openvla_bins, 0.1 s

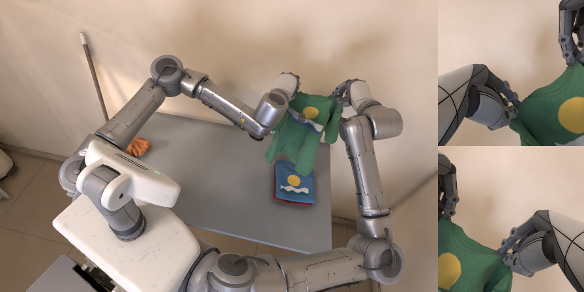R 406 -164 907, -6 1 100, 4 -100 1, 0, tips 19 50 132, 32 58 135, 7 60 136, -11 52 132. L 252 -184 939, 28 8 96, -31 95 1, 0, tips 19 -54 131, 28 -63 136, 6 -59 135, -11 -55 131. Base. Camera 1104, 1 -62 -79

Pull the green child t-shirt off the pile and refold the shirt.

128 128 128 128 128 128 0 128 128 128 128 128 128 128 128 128 128 128 128 128 128 128 128 128 128 0 128 128 128 128 128 128 128 128 128 128 128 128 128 128 128
